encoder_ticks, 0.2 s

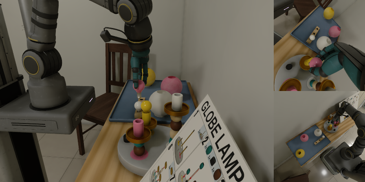R joints 13 13 -14 98 26 77 -113, 415 -108 208, -4 -24 -97, 18 95 -25, 26, tips 14 18 104, 17 57 105, 4 57 105. Torso joints 505. Base. Camera 479 -659 410, -12 92 -38, 99 12 -3
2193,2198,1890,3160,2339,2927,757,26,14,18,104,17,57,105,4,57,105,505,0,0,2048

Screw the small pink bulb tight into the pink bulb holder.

2265,2287,1870,3031,2339,3017,646,11,15,32,102,17,49,103,4,52,104,505,0,0,2048
